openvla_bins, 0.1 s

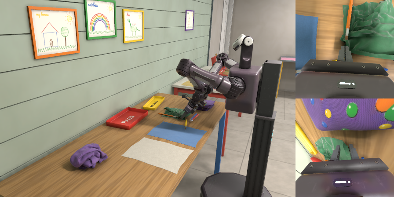R 361 87 1955, -52 75 42, 71 65 -28, 30. L 262 139 1799, -46 72 52, 49 -28 82, 2. Base. Camera 1486, 0 -95 -31

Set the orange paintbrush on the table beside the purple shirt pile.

127 122 127 128 126 120 69 128 128 128 128 128 128 0 128 128 128
